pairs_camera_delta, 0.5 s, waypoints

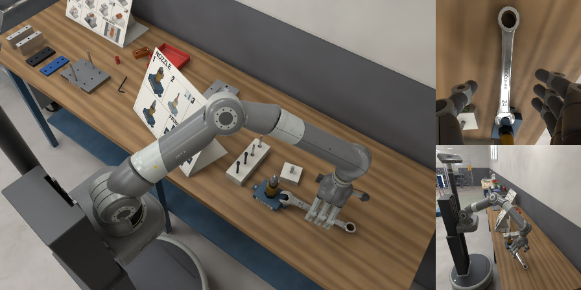R 355 211 1287, -11 61 79, -44 68 -59, 102, tips 0 -69 176, 30 55 178, 0 57 178, -30 58 178. Base. Camera 1237, 1 -58 -81

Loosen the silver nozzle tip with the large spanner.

position x=+0 y=+4 z=+4 rotation rx=+1.1 ry=+0.5 rz=+0.1 grip=-39 thumb thumb_x=+0 thumb_y=+19 thumb_z=+0 index index_x=+0 index_y=-23 index_z=+0 middle middle_x=+0 middle_y=-23 middle_z=+0 ring ring_x=+0 ring_y=-23 ring_z=+0 | base forward=+0 left=+0 turn_left=+0.0
